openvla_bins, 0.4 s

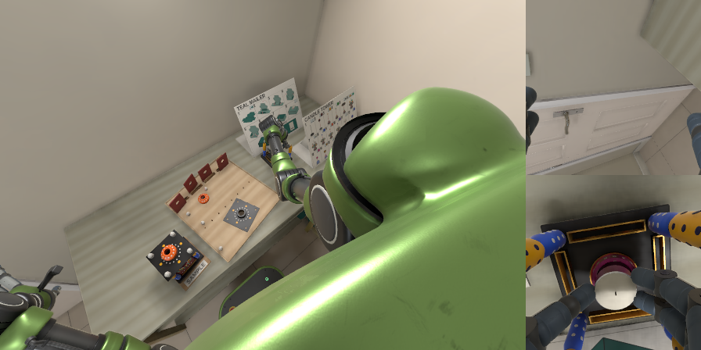R 82 -130 1077, -2 56 83, -82 46 -33, 30, tips 0 -24 145, 12 24 147, -12 24 147. L -642 292 525, -79 -7 61, 42 65 63, 126, tips 0 75 145, 12 -74 147, -12 -74 147. Base. Head -40 57. Camera 901, 0 -54 -84

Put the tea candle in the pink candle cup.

128 133 137 126 128 128 31 128 128 128 128 128 128 128 128 128 128 128 128 128 128 128 255 128 128 128 128 128 128 128 128 128 128 128 128 128 128
